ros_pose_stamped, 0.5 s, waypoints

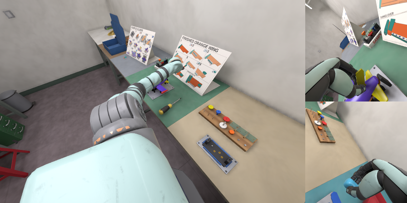R 473 -184 962, 0 0 -100, 87 50 0, 13, tips 13 26 104, 18 51 105, 3 52 105. L 394 698 880, -9 18 -98, 16 -97 -19, 14, tips 13 -26 104, 18 -53 105, 4 -52 105. Base. Head 66 46. Camera 80 75 1386, 21 64 -74, 91 -41 -10
right_pose: {position: {x: 0.4733, y: -0.1840, z: 0.9619}, orientation: {x: -0.502, y: -0.865, z: -0.001, w: 0.000}}
right_gripper: {position: 0.0128}
right_thumb: {thumb_x: 0.0129, thumb_y: 0.0257, thumb_z: 0.1042}
right_index: {index_x: 0.0176, index_y: 0.0505, index_z: 0.1049}
right_middle: {middle_x: 0.0035, middle_y: 0.0516, middle_z: 0.1046}
left_pose: {position: {x: 0.3938, y: 0.6983, z: 0.8803}, orientation: {x: -0.992, y: -0.082, z: 0.039, w: 0.092}}
left_gripper: {position: 0.0140}
left_thumb: {thumb_x: 0.0130, thumb_y: -0.0259, thumb_z: 0.1043}
left_index: {index_x: 0.0178, index_y: -0.0526, index_z: 0.1054}
left_middle: {middle_x: 0.0040, middle_y: -0.0524, middle_z: 0.1052}
base: {forward: 0.0000, left: 0.0000, turn_left: 0.000}
head: {pan: 1.149, tilt: 0.796}

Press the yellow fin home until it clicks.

right_pose: {position: {x: 0.4735, y: -0.1841, z: 0.9616}, orientation: {x: -0.502, y: -0.865, z: 0.000, w: 0.000}}
right_gripper: {position: 0.0001}
right_thumb: {thumb_x: 0.0145, thumb_y: 0.0407, thumb_z: 0.0992}
right_index: {index_x: 0.0170, index_y: 0.0388, index_z: 0.1003}
right_middle: {middle_x: 0.0036, middle_y: 0.0478, middle_z: 0.1028}
left_pose: {position: {x: 0.3949, y: 0.6989, z: 0.8822}, orientation: {x: -0.991, y: -0.080, z: 0.060, w: 0.091}}
left_gripper: {position: 0.0141}
left_thumb: {thumb_x: 0.0128, thumb_y: -0.0261, thumb_z: 0.1043}
left_index: {index_x: 0.0178, index_y: -0.0525, index_z: 0.1055}
left_middle: {middle_x: 0.0048, middle_y: -0.0519, middle_z: 0.1045}
base: {forward: 0.0000, left: 0.0001, turn_left: 0.000}
head: {pan: 1.148, tilt: 0.795}
